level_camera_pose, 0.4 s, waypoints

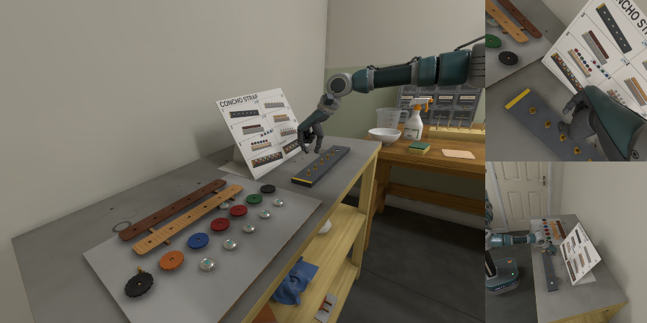R 214 271 729, 11 99 -8, -86 14 50, 7, tips 15 31 124, 16 62 125, 7 43 74, -10 40 66, -22 39 59. Base. Camera 352, -3 37 93, 100 9 0
R554568432511599492414514550007t500500500i500500500m500500500r500500500l500500500 B500500500

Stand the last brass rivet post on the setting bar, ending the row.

R526568406508600495403509521006t500501500i500499500r500500499
